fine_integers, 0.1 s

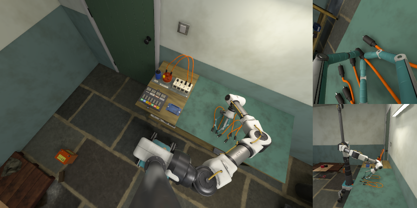R 440 -365 12, -73 -1 -68, 68 1 -73, 12, tips 0 -21 199, 8 0 195, -8 0 195. Base. Camera 43 18 1069, 32 18 -93, 47 -88 -1
44037,-36502,1217,-17217,-17538,7641,1202,0,-2063,19949,827,-11,19509,-834,-10,19501,0,0,0

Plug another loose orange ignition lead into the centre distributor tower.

44036,-36497,1219,-17216,-17538,7641,1285,0,-1958,19926,-873,-252,18913,866,-251,18905,-3,11,0
